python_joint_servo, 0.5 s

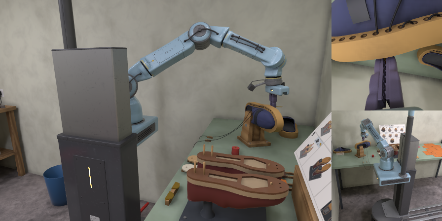R joints 61 54 -31 68 11 71 -53, 223 -638 1006, 4 -8 -100, 87 49 -1, 2. Torso joints 582. Base. Camera -826 -557 1222, 90 36 -24, 37 -93 -2
arm.servo_j([1.062, 0.949, -0.544, 1.181, 0.186, 1.245, -0.930])
arm.gripper.move(0.002)
torso.move(0.582)
base.move(0.000, 0.000, 0.000)

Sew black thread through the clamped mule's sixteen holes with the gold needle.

arm.servo_j([1.017, 0.998, -0.655, 1.094, 0.263, 1.268, -0.627])
arm.gripper.move(0.000)
